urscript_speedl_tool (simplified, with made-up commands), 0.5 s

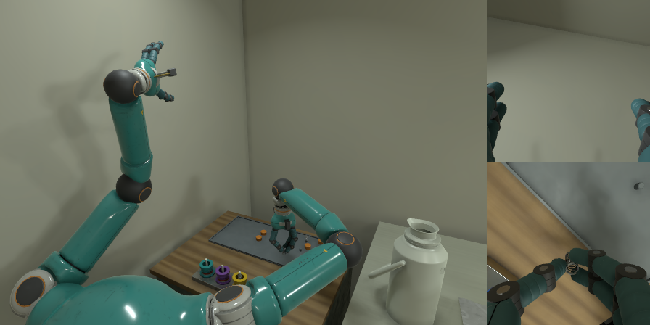R 114 655 929, 1 100 1, 96 -1 28, 2, tips 0 -10 145, 12 9 146, -12 9 147. L -231 26 890, 14 -8 99, 13 99 6, 126, tips 0 75 145, 12 -74 147, -12 -74 147. Base. Camera 756, -2 33 94, 100 5 0

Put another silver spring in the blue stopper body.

right: speedl(in_tool([-0.144, -0.186, -0.049, 0.01, 0.00, 0.29]), a=5)
right: rq_move(255)
right: set_thumb([0.000, 0.000, 0.000])
right: set_index([0.000, 0.000, 0.000])
right: set_middle([0.000, 0.000, 0.000])
left: speedl(in_tool([0.000, 0.000, 0.000, 0.00, 0.00, 0.00]), a=5)
left: rq_move(0)
left: set_thumb([0.000, 0.000, 0.000])
left: set_index([0.000, 0.000, 0.000])
left: set_middle([0.000, 0.000, 0.000])
set_base([0.000, 0.000, 0.000])
